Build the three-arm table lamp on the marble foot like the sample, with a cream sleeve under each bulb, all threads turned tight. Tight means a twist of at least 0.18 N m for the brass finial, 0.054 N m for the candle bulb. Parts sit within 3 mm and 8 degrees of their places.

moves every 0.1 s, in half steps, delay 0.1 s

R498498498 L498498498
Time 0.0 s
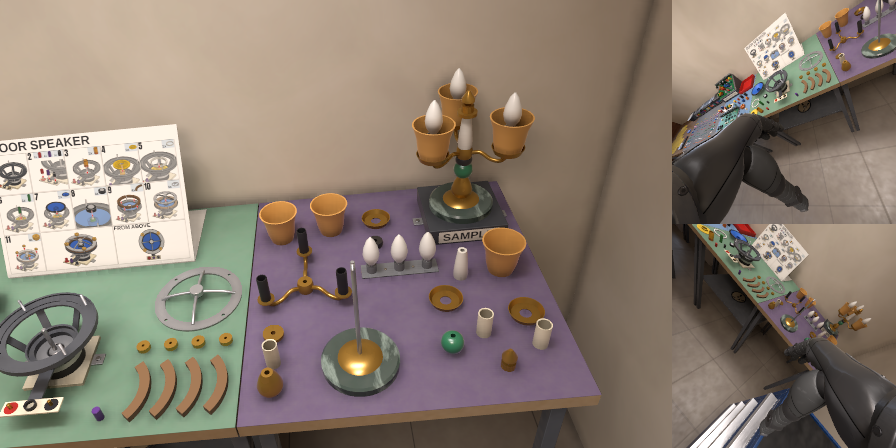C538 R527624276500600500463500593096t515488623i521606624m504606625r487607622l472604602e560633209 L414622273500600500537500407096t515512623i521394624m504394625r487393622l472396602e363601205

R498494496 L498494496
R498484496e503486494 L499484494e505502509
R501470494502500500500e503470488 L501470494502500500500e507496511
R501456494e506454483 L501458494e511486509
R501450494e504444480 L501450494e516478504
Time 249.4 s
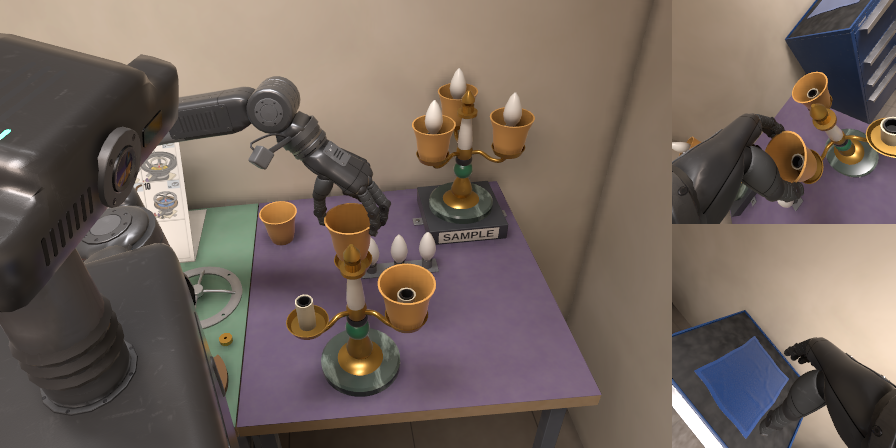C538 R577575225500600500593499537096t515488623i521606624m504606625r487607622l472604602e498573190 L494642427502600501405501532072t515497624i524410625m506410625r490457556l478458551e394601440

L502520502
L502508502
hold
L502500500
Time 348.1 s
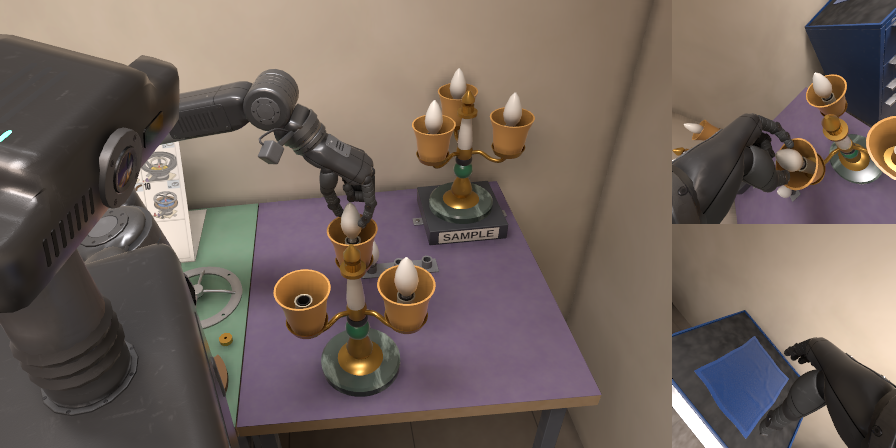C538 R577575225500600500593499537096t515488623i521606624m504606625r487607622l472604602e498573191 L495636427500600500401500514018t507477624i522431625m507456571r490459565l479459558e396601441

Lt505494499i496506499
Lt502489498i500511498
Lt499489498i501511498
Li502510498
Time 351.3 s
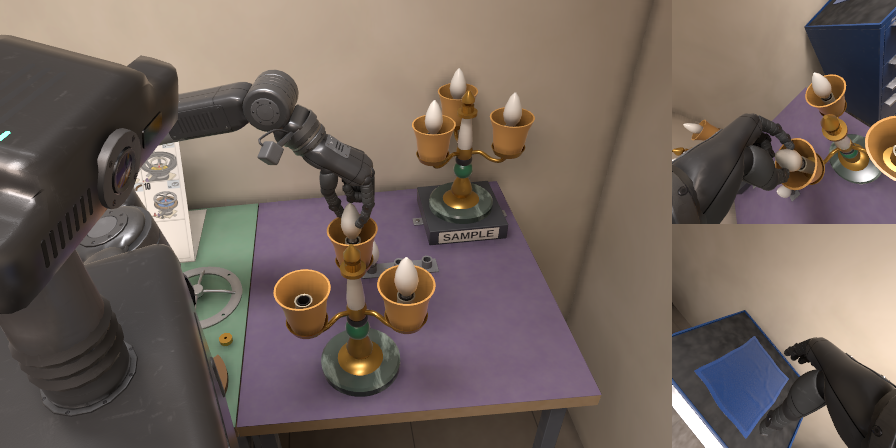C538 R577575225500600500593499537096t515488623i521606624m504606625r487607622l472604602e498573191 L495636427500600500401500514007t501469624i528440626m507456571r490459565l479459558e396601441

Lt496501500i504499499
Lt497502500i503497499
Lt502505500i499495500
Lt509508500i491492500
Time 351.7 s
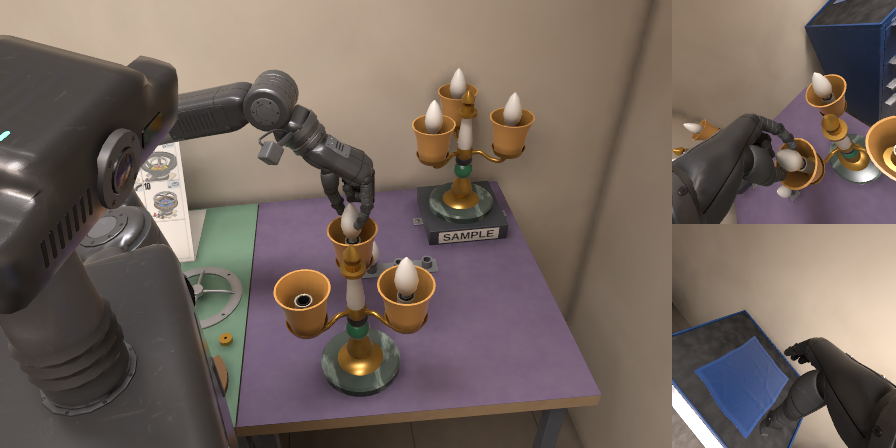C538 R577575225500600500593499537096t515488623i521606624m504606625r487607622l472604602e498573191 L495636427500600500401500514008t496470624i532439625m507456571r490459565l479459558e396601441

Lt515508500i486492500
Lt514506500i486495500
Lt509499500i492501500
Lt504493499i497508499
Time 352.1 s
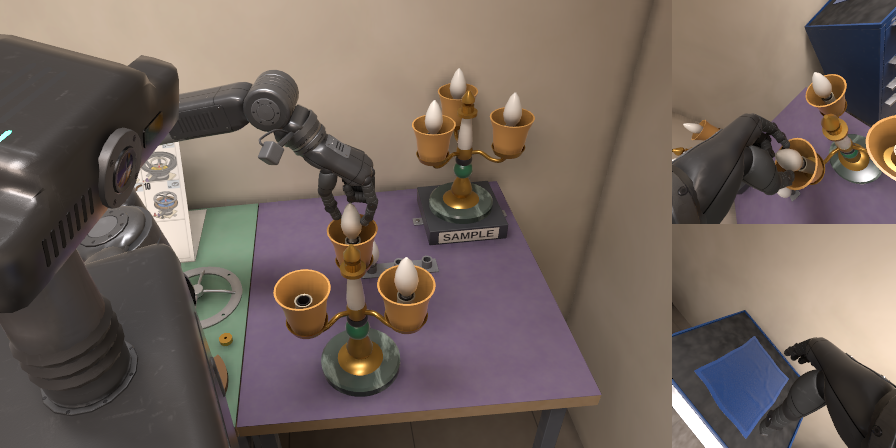C538 R577575225500600500593499537096t515488623i521606624m504606625r487607622l472604602e498573191 L495636427500600500401500514020t512478624i517430625m507456571r490459565l479459558e396602441

Lt502489498i500512498
Lt499490498i501511498
Li502510498
Lt497491499i503510498
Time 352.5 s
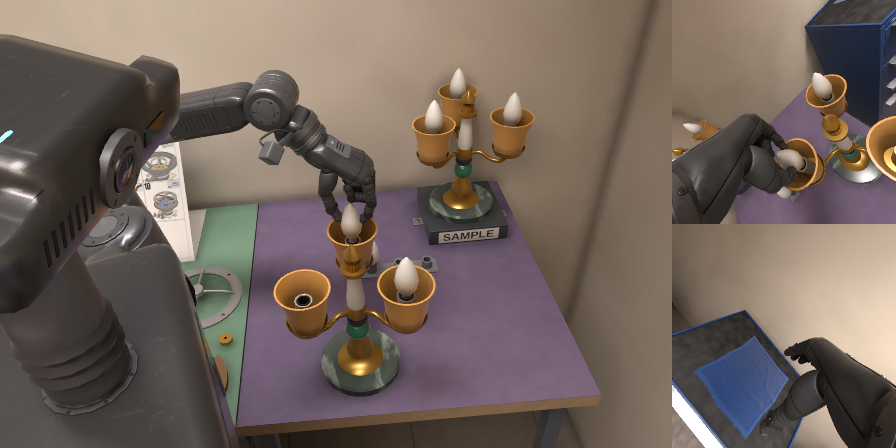C538 R577575225500600500593499537096t515488623i521606624m504606625r487607622l472604602e498573191 L495636427500600500401500514014t514473624i515434625m507456571r490459565l479459558e396601441

Lt496491498i504510497
Lt495490498i505511497
Lt496489498i506512497
Lt497488499i505512498
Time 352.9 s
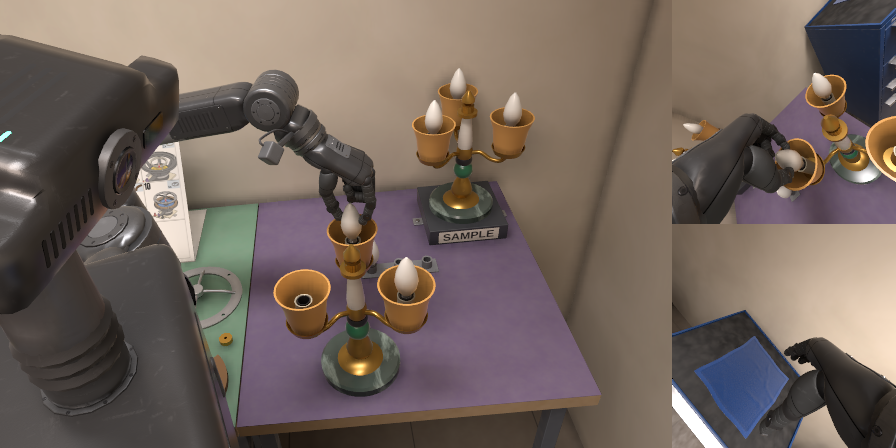C538 R577575225500600500593499537096t515488623i521606624m504606625r487607622l472604602e498573191 L495636427500600500401500514012t508472624i521435625m507456571r490459565l479459558e396601441

Lt498488499i503512498
Lt499488499i500512497
Lt496498500i502503500
Lt496501500i503500500
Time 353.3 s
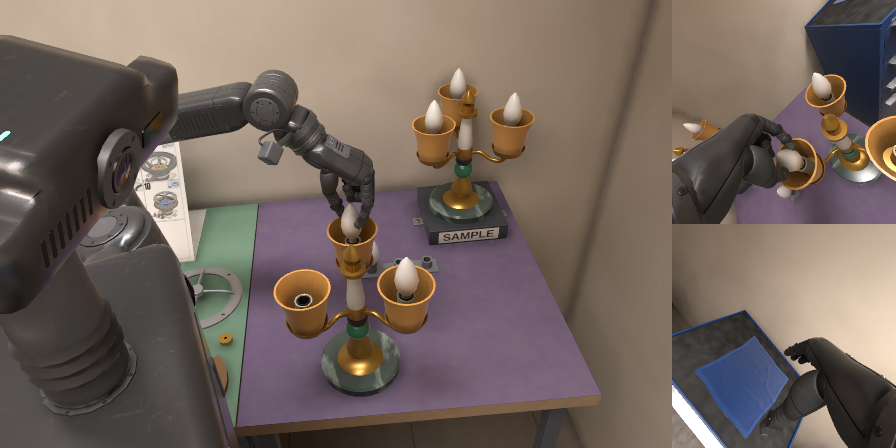C538 R577575225500600500593499537096t515488623i521606624m504606625r487607622l472604602e498573191 L495636427500600500401500514004t500467624i529441625m507456571r490459565l479459558e396602441

Lt496503500i504498500
Lt500504500i501496500
Lt506507500i494493500
Lt513509500i487492500
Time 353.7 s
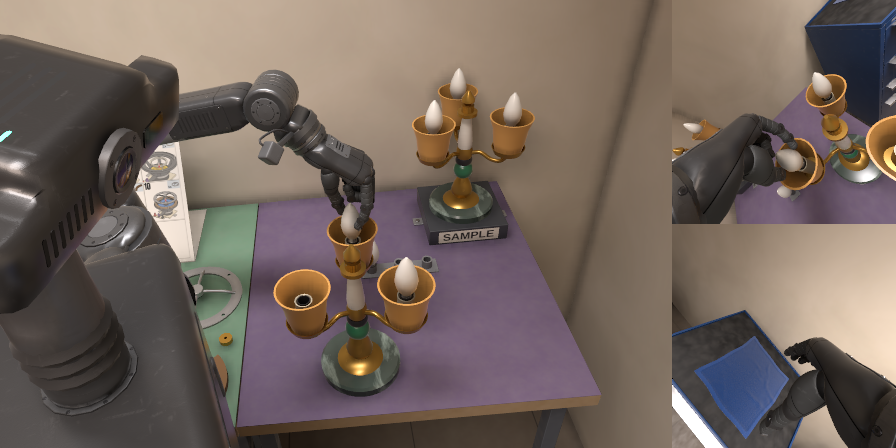C538 R577575225500600500593499537096t515488623i521606624m504606625r487607622l472604602e498573191 L495636427500600500401500514009t497470624i532438626m507456571r490459565l479459558e396602441

Lt515507500i485493500
Lt512502500i490498500
Lt506496499i495505499
Lt502490498i499510498
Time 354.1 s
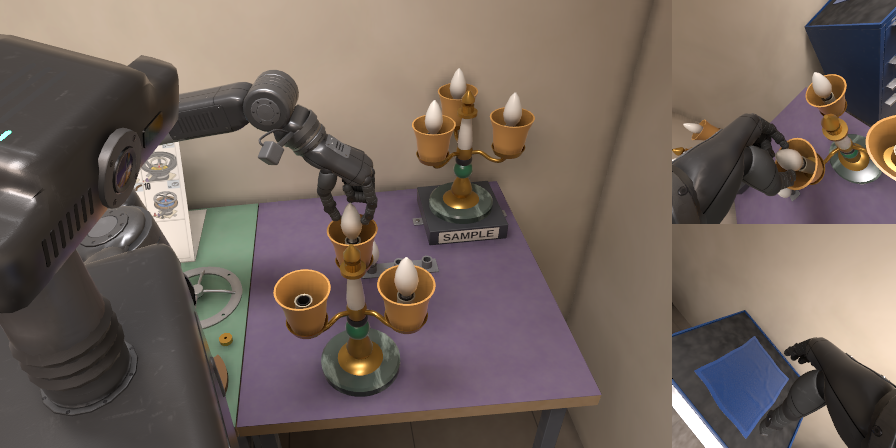C538 R577575225500600500593499537096t515488623i521606624m504606625r487607622l472604602e498573191 L495636427500600500401500514019t514477624i516431626m507456571r490459565l479459558e396602441

Lt501489498i501511498
Lt499492499
Lt498492499i503509498
Lt496492499i504509498
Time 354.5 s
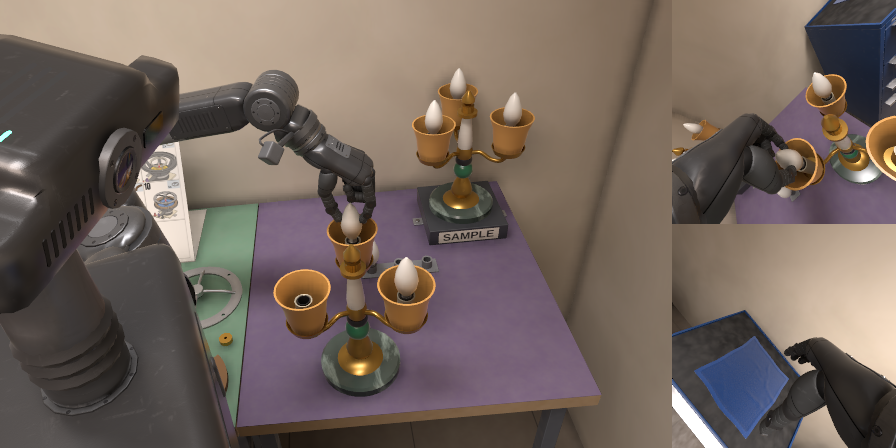C538 R577575225500600500593499537096t515488623i521606624m504606625r487607622l472604602e498573191 L495636427500600500401500514013t514473624i516435625m507456571r490459565l479459558e396601441

Lt495491498i505510497
Lt495490498i505511497
Lt496489499i505511498
Lt497488499i503511498
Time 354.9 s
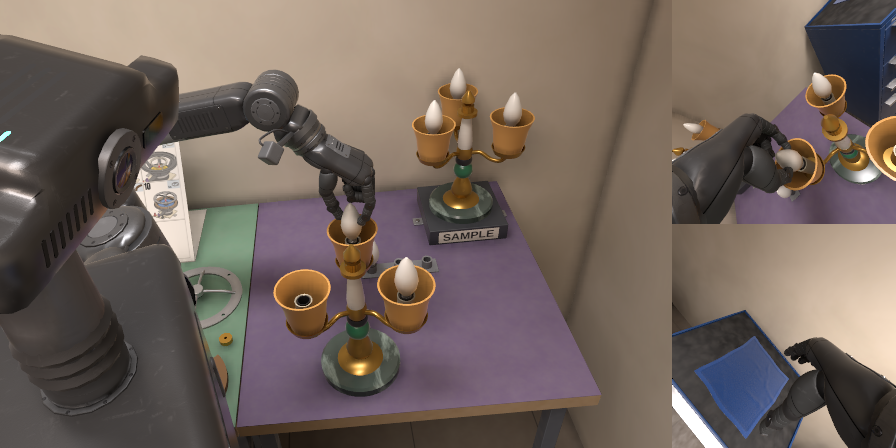C538 R577575225500600500593499537096t515488623i521606624m504606625r487607622l472604602e498573191 L495636427500600500401500514010t507471623i523437625m507456571r490459565l479459558e396601441

Lt499488499i502511498
hold
Lt496500500i503500500
Lt495503500i504497500
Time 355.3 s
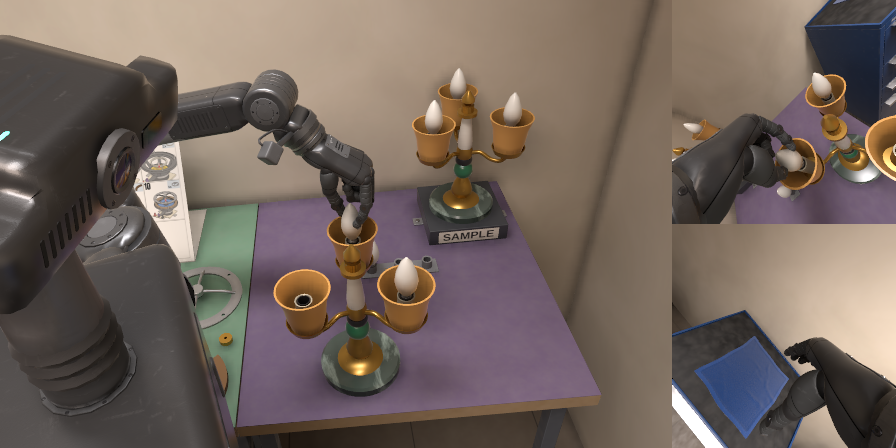C538 R577575225501600500593499537096t515488623i521606624m504606625r487607622l472604602e498573191 L495636427500600500401500514003t501466624i529442625m507456571r490459565l479459558e396602441

L504502502t497504500i503496500
Lt503507500i498493500
Lt510509500i490492500
Lt515508500i485492500
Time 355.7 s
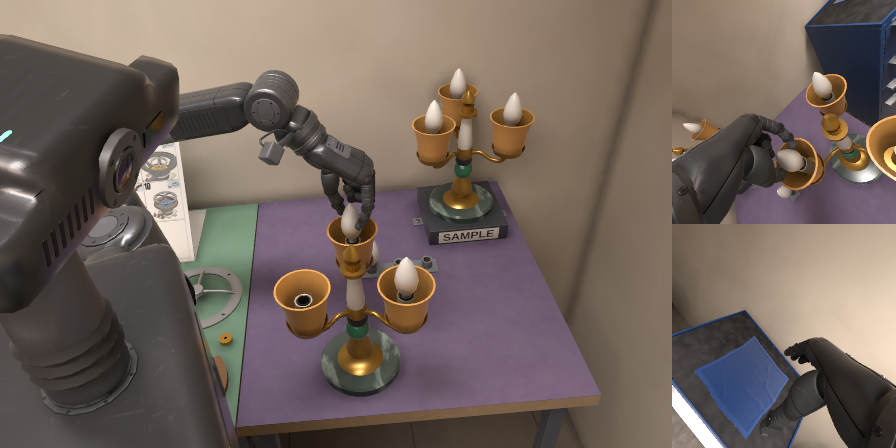C538 R577575225500600500593499537096t515488623i521606624m504606625r487607622l472604602e498573191 L495636427500600500401500514011t499472624i530436625m507456571r490459565l479459558e396601441

Lt513504500i487497500
Lt508498499i493503499
Lt504492499i498508499
Lt502489498i501511498
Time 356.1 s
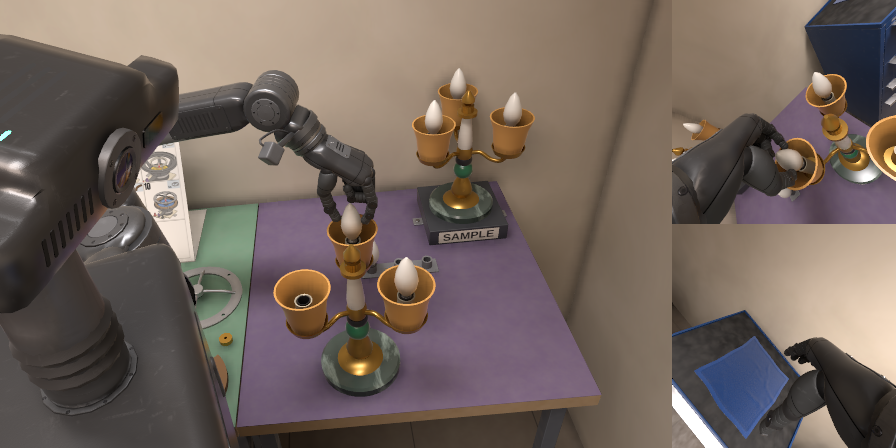C538 R577575225500600500593499537096t515488623i521606624m504606625r487607622l472604602e498573191 L495636427500600500401500514017t514476623i516432625m507456571r490459565l479459558e396601441

Lt499490499i501510498
Lt498491499i502510498
Lt497491499i503510498
Lt496490498i504510498
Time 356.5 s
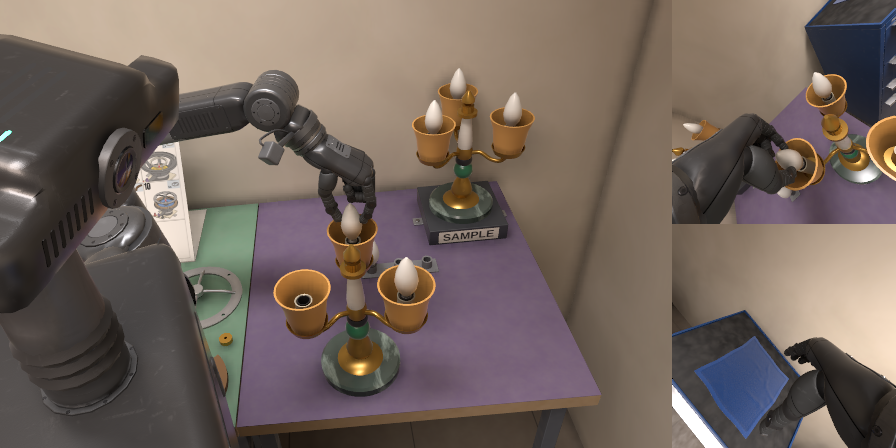C538 R577575225500600500593499537096t515488623i521606624m504606625r487607622l472604602e498573191 L495636427500600500401500514014t513474624i516434625m507456571r490459565l479459558e396601441

Lt496489498i505511497
Lt496488498i505512497
Lt496487498i504512497
Lt498486499i503512498
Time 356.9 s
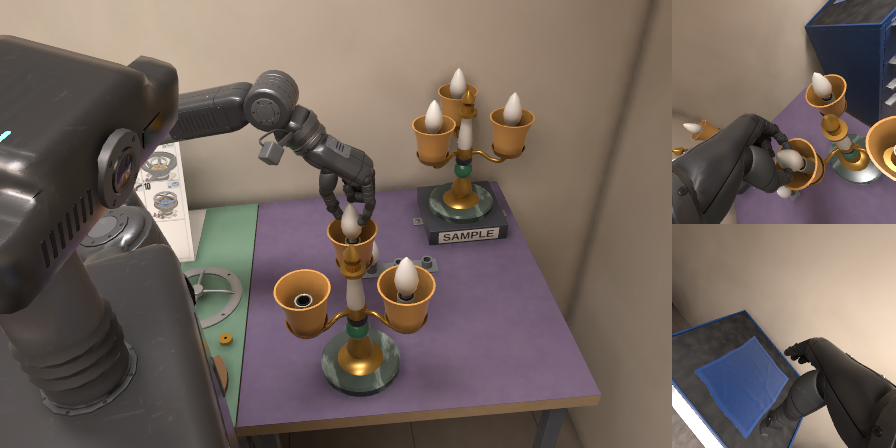C538 R577575225500600500593499537096t515488623i521606624m504606625r487607622l472604602e498573191 L495636427500600500401500514011t505472624i524437625m507456571r490459565l479459558e396601441

Lt500487499i501512498
Lt497497500i503503500
Lt496501500i503499500
Li503497500
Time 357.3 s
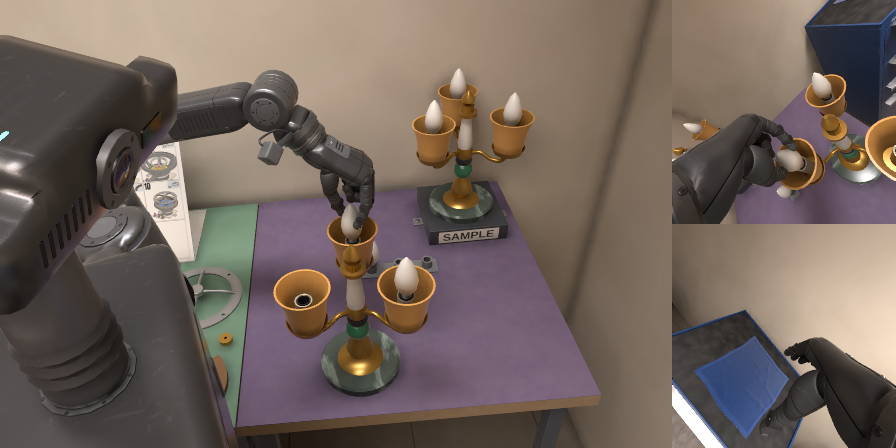C538 R577575225500600500593499537096t515488623i521606624m504606625r487607622l472604602e498573191 L495636427500600500401500514005t499468624i530441626m507456571r490459565l479459558e396601441

L502502502t501504500i500495500
Lt508507500i493492500
Lt514509500i486492500
Lt515507500i485494500
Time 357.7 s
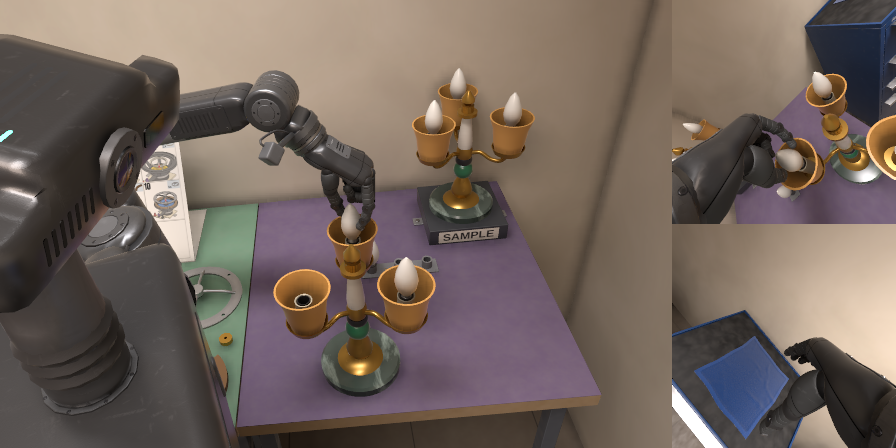C538 R577575225500600500593499537096t515488623i521606624m504606625r487607622l472604602e498573191 L495636427500600500401500514014t502474624i527434626m507456571r490459565l479459558e396602441

Lt510501499i490500499
Lt505494499i497506499
Lt502489498i500511498
Lt499490499i501511498
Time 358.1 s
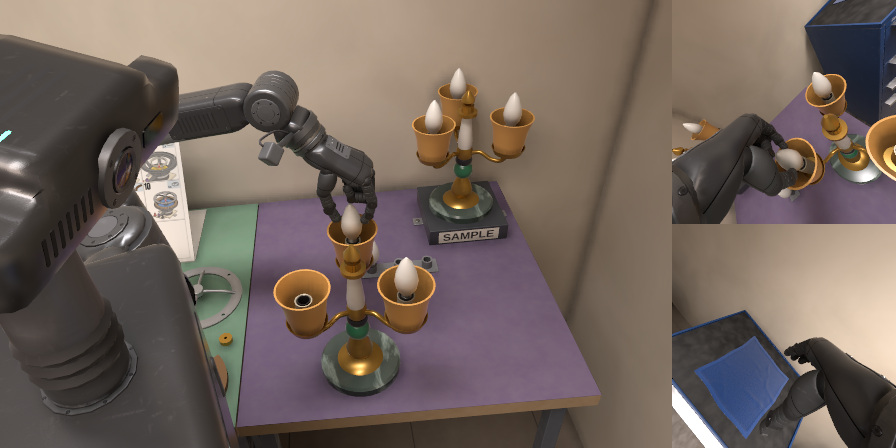C538 R577575225500600500593499537096t515488623i521606624m504606625r487607622l472604602e498573191 L495636427500600500401500514015t515475623i515433625m507456571r490459565l479459558e396602441

hold
Lt497491499i503509498
Lt496491498i504510498
Lt496490498i506510498
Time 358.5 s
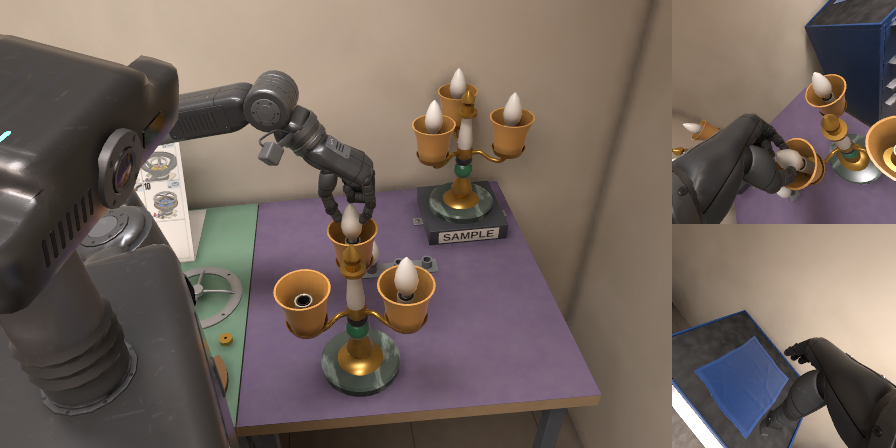C538 R577575225500600500593499537096t515488623i521606624m504606625r487607622l472604602e498573191 L495636427500600500401500514013t512474624i517435625m507456571r490459565l479459558e396601441

Lt496489498i505511497
Lt496488499i504511498
Lt498488499i503511498
Lt499488499i501511498
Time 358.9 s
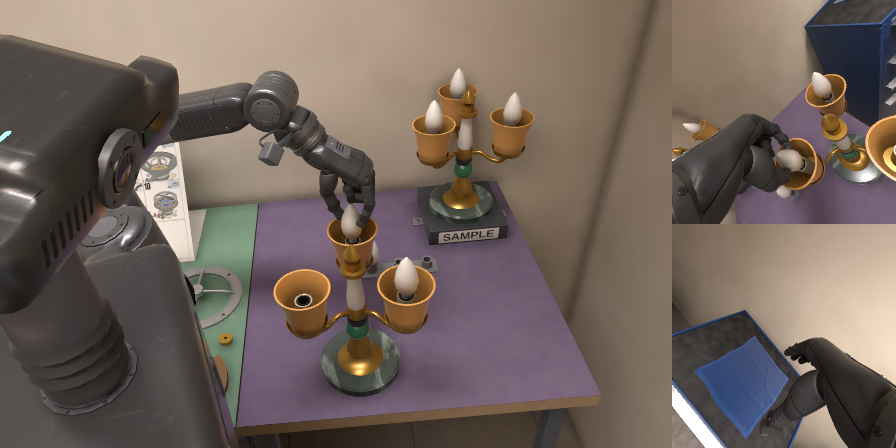C538 R577575225500600500593499537096t515488623i521606624m504606625r487607622l472604602e498573191 L495636427500600500401500514008t504470624i525439625m507456571r490459565l479459558e396601441

Lt497497500i504502500
Lt496500500i504499500
Lt496503500i505497500
Lt498504500i502496500
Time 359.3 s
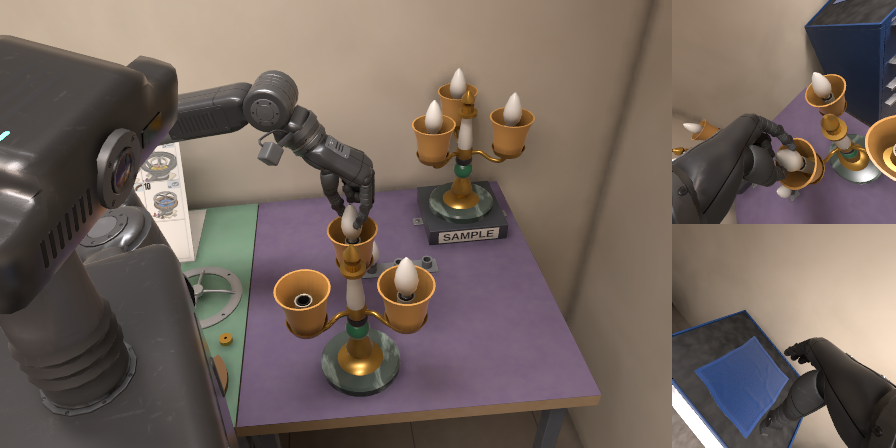C538 R577575225500600500593499537096t515488623i521606624m504606625r487607622l472604602e498573191 L495636427500600500401500514005t498468624i531440626m507456571r490459565l479459558e396602441

Lt505507500i496493500
Lt512508500i489492500
Lt516507500i485493500
Lt512503500i488498500
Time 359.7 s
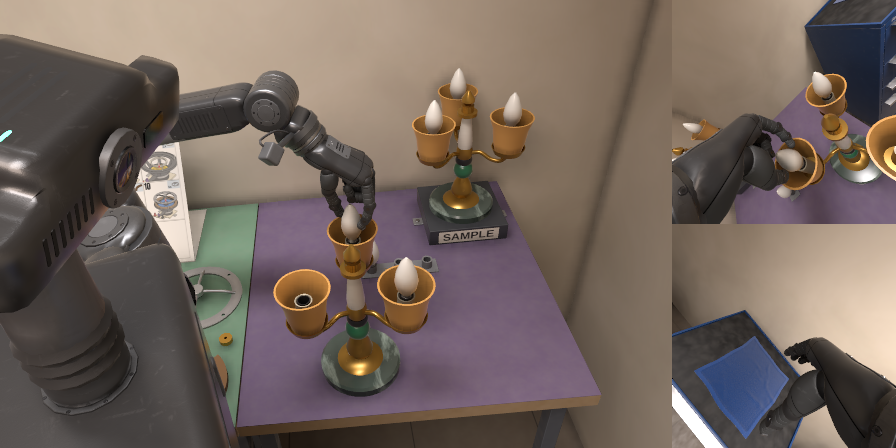C538 R577575225500600500593499537096t515488623i521606624m504606625r487607622l472604602e498573191 L495636427500600500401500514017t506475624i525432626m507456571r490459565l479459558e396602441

Lt507497499i494504499
Lt502491498i498509498
Lt501489498i500511498
Lt498492499i501510498
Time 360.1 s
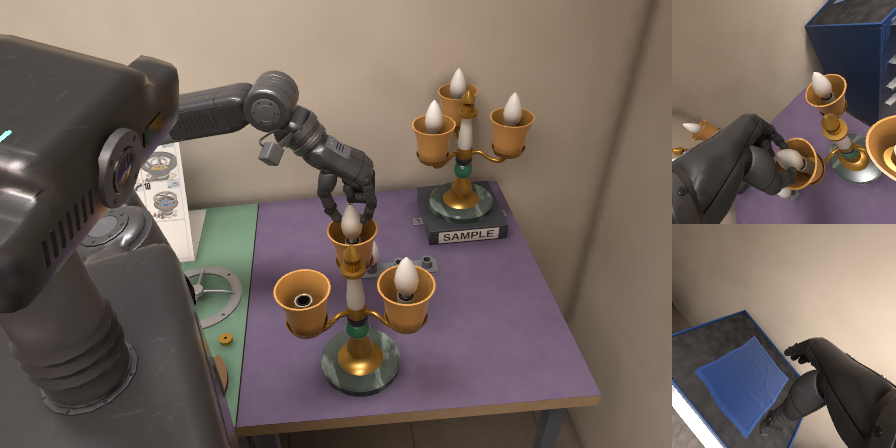C538 R577575225500600500593499537096t515488623i521606624m504606625r487607622l472604602e498573191 L495636427500600500401500514014t515473623i515434625m507456571r490459565l479459558e396602441

Li503510498
Lt497492499i504510498
Lt496491499i505510498
Lt496490498i505511497
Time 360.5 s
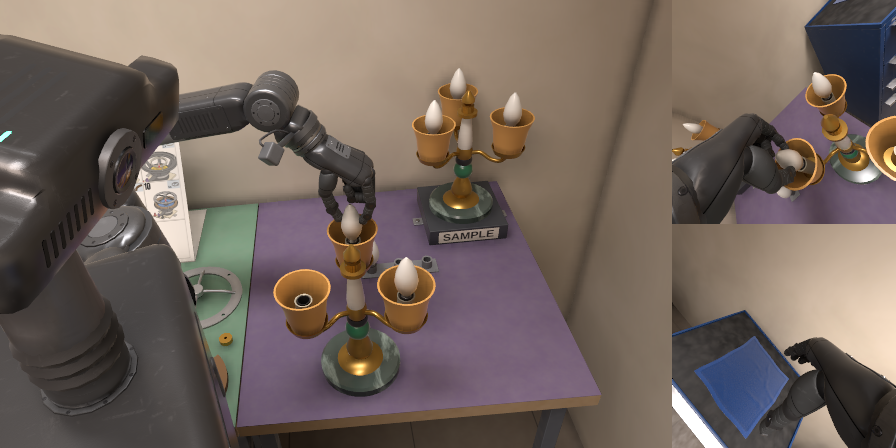C538 R577575225500600500593499537096t515488623i521606624m504606625r487607622l472604602e498573191 L495636427500600500401500514013t511473624i518435625m507456571r490459565l479459558e396601441

Lt496489498i505511497
Lt497488499i504512498
Lt498488499
Lt500489499i500511497
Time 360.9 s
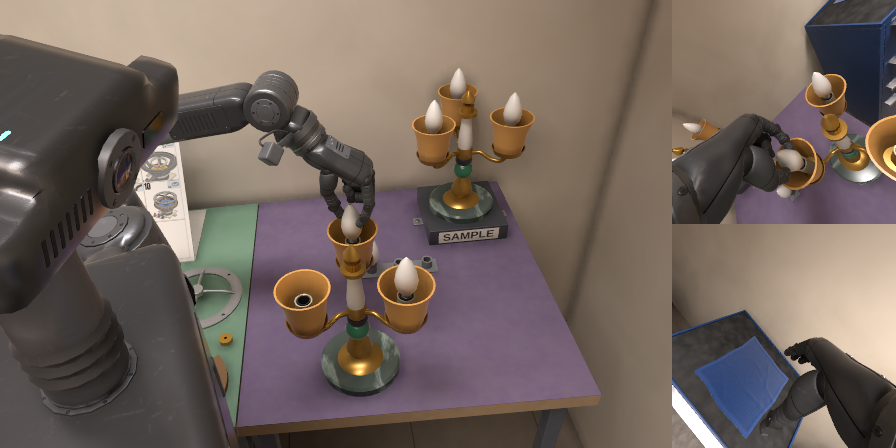C538 R577575225500600500593499537096t515488623i521606624m504606625r487607622l472604602e498573191 L495636427500600500401500514007t502469624i527439626m507456571r490459565l479459558e396601441

Lt497499500i503501499
Lt496502500i505498499
Lt497504500i503496500
Lt502506500i499494500
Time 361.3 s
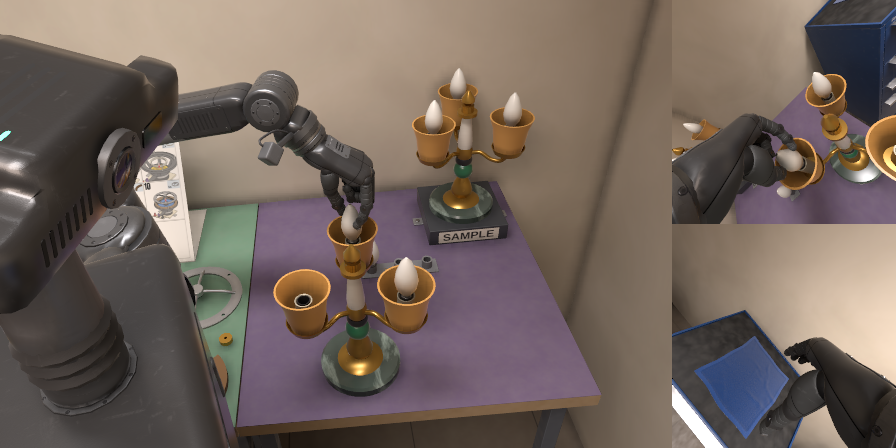C538 R577575225500600500593499537096t515488623i521606624m504606625r487607622l472604602e498573191 L495636427500600500401500514005t497468624i532440625m507456571r490459565l479459558e396602441

Lt509508500i491492500
Lt515508500i486492500
Lt514506500i486495500
Lt509500500i491501500
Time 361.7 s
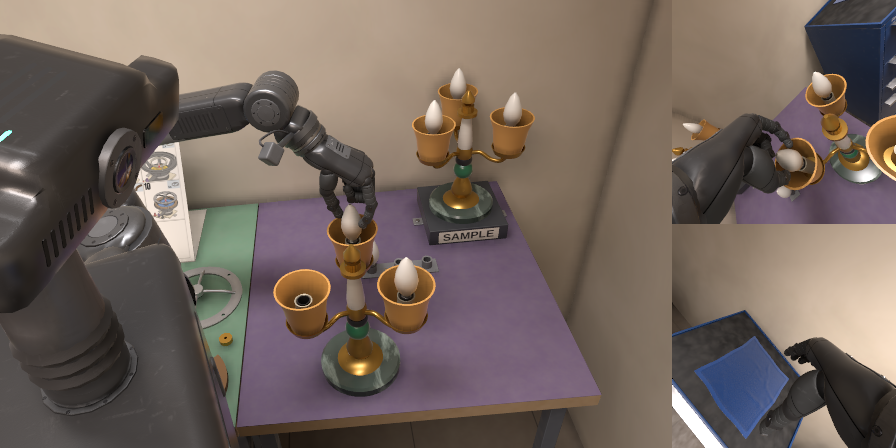C538 R577575225500600500593499537096t515488623i521606624m504606625r487607622l472604602e498573191 L495636427500600500401500514019t509477624i521431625m507456571r490459565l479459558e396602441

Lt504493499i497508499
Lt502489499i500511499
Lt499490498i501511498
Li502510498
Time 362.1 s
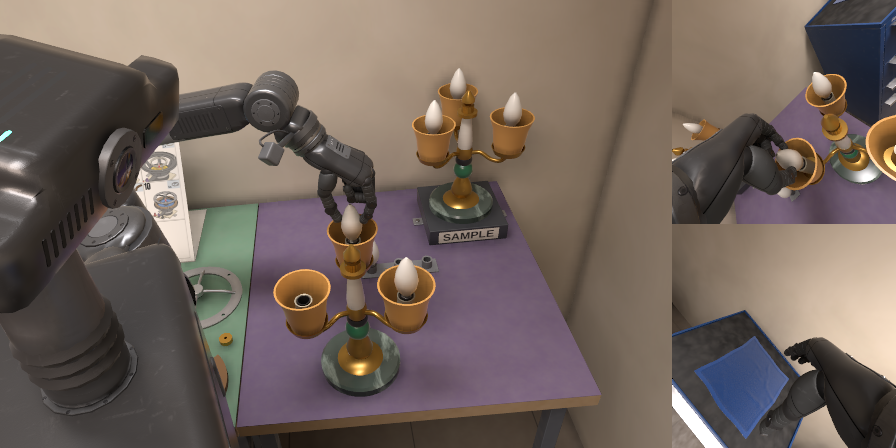C538 R577575225500600500593499537096t515488623i521606624m504606625r487607622l472604602e498573191 L495636427500600500401500514014t515474624i515434625m507456571r490459565l479459558e396601441

L502502502t497491499i503509498
Lt496491499i505510498
Lt495490498i505510497
Lt495488498i505511497
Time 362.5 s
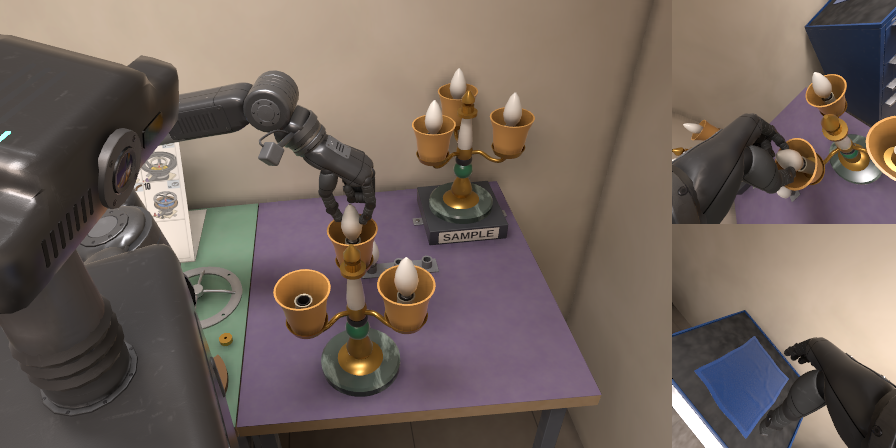C538 R577575225500600500593499537096t515488623i521606624m504606625r487607622l472604602e498573191 L495636427500600500401500514013t510473624i519435626m507456571r490459565l479459558e396601441

L502502502t496487498i504512497
Lt498487499i503512498
Lt500487499i501512498
Lt497497500i503503500
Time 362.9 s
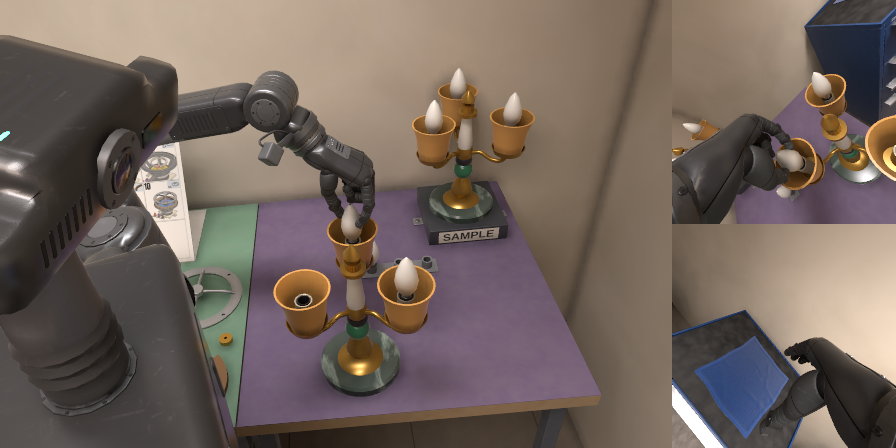C538 R577575225501600500593499537096t515488623i521606624m504606625r487607622l472604602e498573191 L495636427500600500401500514007t501469624i528440625m507456571r490459565l479459558e396601441

Lt497500500i504499500
Lt496501500i504497500
Lt500503500i501495500
Lt506507500i494493500
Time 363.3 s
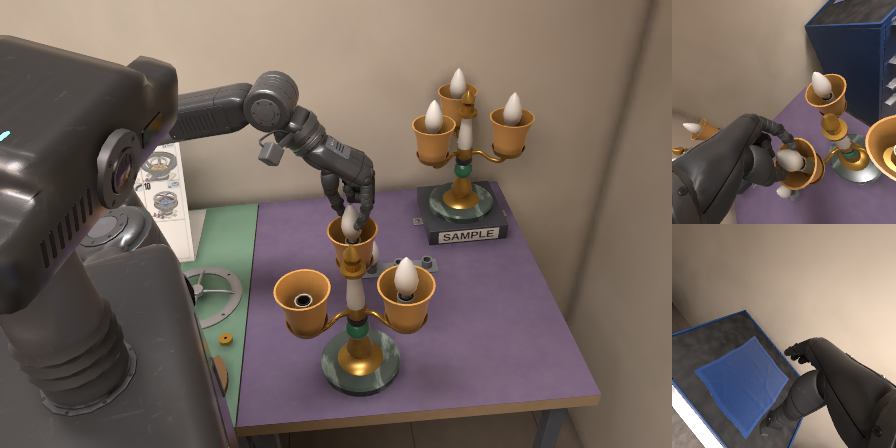C538 R577575225500600500593499537096t515488623i521606624m504606625r487607622l472604602e498573191 L495637427500600500401500514007t497469624i532439625m507456571r490459565l479459558e396601441

Lt513509500i487492500
Lt515507500i485494500
Lt511502499i489499499
Lt506495499i495505499
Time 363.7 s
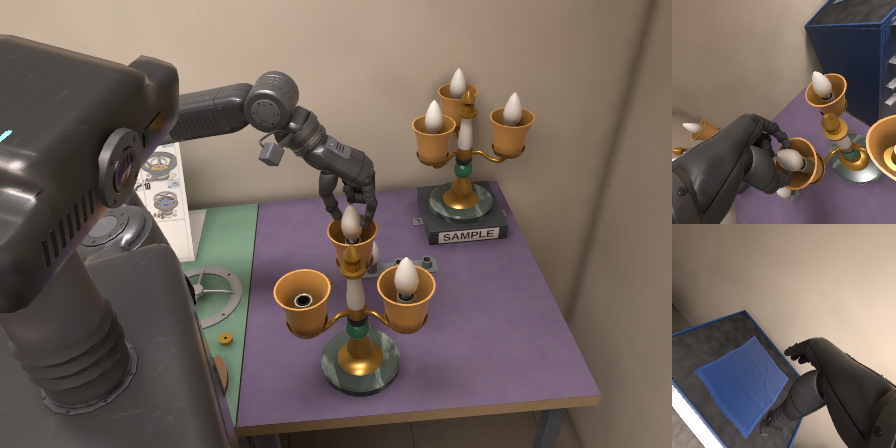C538 R577575225500600500593499537096t515488623i521606624m504606625r487607622l472604602e498573191 L495637427500600500401500514020t511478624i518430626m507456571r490459565l479459558e396601441

Lt503490499i500510499
Lt501489499i501511499
Lt499492499i502510498
Lt497492498i502510497
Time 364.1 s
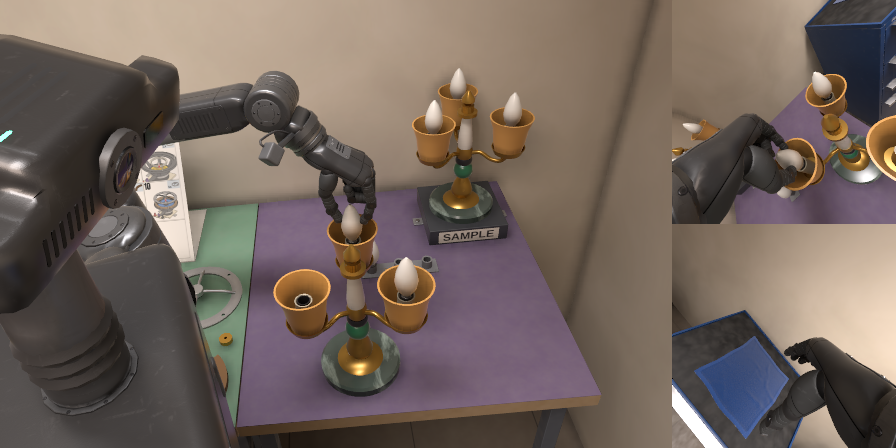C538 R577575225500600500593499537096t515488623i521606624m504606625r487607622l472604602e498573191 L495636427500600500401500514013t515473624i515434626m507456571r490459565l479459558e396601441

Lt496492498i504510497
Lt495491498i505510497
Lt494490498i505511497
Lt494489499i504511498
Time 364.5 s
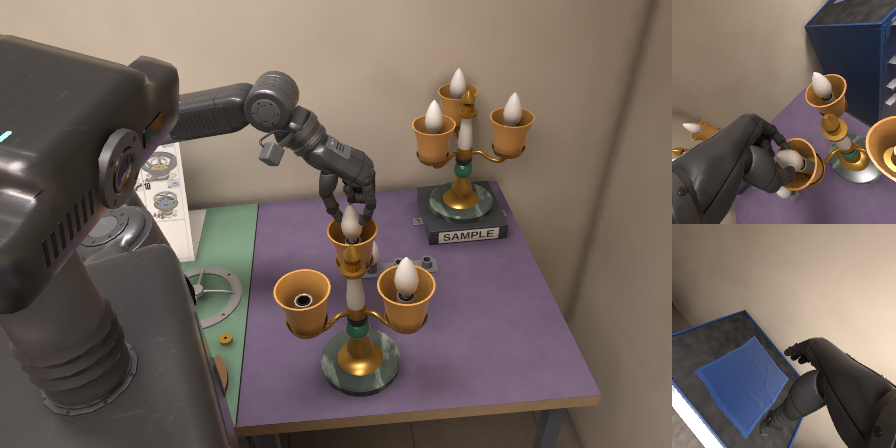C538 R577575225500600500593499537096t515488623i521606624m504606625r487607622l472604602e498573191 L495636427500600500401500514012t511472624i521436625m507456571r490459565l479459558e396601441

Lt495488499i504511498
Lt495487499i502511498
Li501510498
Lt497492499i500506499
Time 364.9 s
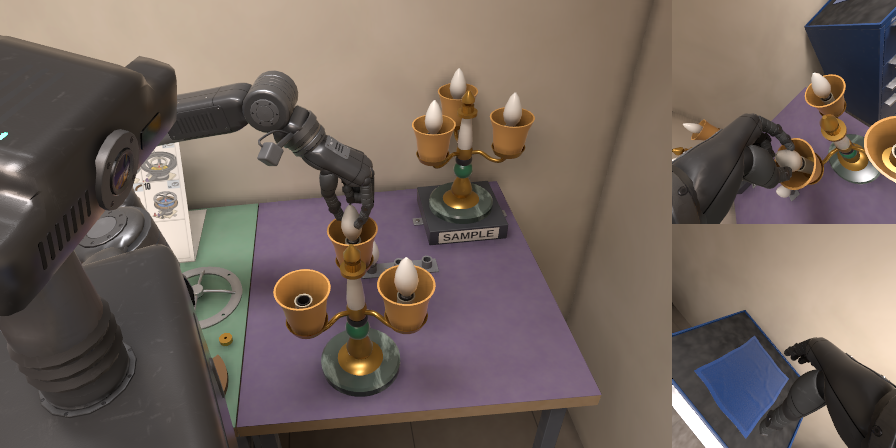C538 R577575225500600500593499537096t515488623i521606624m504606625r487607622l472604602e498573191 L495636426500600500401500514007t505470625i528441625m507456571r490459565l479459558e396601441

Lt494497499i502500500
Lt492500499i504497500
Lt495502499i502495500
Lt503506499i496493500
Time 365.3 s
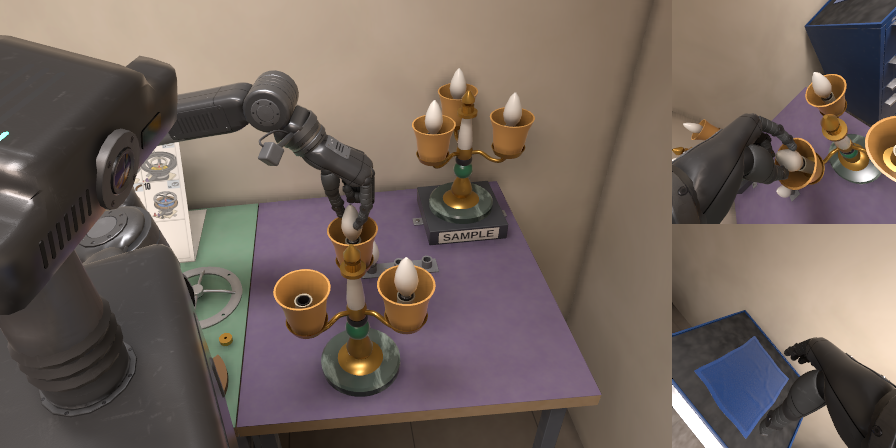C538 R577575225500600500593499537096t515488623i521606624m504606625r487607622l472604602e498573191 L495637427500600500401500514007t497469625i532440625m507456571r490459565l479459558e396601441

Lt512508499i489491500
Lt516508499i486493500
Lt499499500i501501500
Lt501500501i499499500m500500502
